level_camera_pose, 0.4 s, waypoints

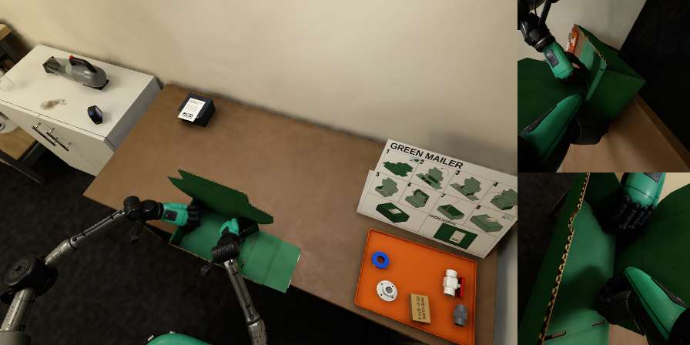R -139 1009 293, 42 90 11, -57 17 80, 0, tips 13 35 124, 20 50 123, 4 49 125, -12 49 121, -28 51 109. L -337 1004 379, 12 88 47, -93 -7 36, 4, tips 17 -52 120, 21 -71 125, 4 -72 124, -12 -73 121, -27 -78 109. Base. Camera 1027, -6 87 48, 100 7 0
R465752323542590511443517580000t500500500i500500500m500500500r500500500l500500500 L416751345512588547407493536004t500500500i500500500m500500500r500500500l500500500 B500500500

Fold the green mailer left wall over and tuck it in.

R466756323543590509443519580000t503514496i500499500m500498499 L415751345513588546407494537000t501477490i500510498m500505499r500504500l500504500
